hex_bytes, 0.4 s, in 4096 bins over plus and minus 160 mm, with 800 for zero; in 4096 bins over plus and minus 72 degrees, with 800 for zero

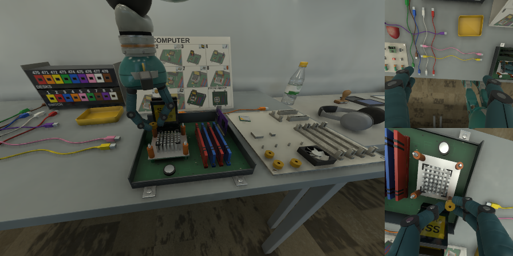R -97 162 278, 0 100 1, -92 1 -40, 13, tips 0 -16 145, 12 14 146, -12 15 146. L -425 -78 258, -1 100 0, 99 1 14, 126, tips 0 75 145, 12 -74 147, -12 -74 147. Base. Head -8 33. Camera 235, 0 54 84, 100 0 0

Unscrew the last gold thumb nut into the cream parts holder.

81480D8047FC805D91DDC8008038048007FB8018007F6802800800800800800800000800800800800800800800800800800800800800800
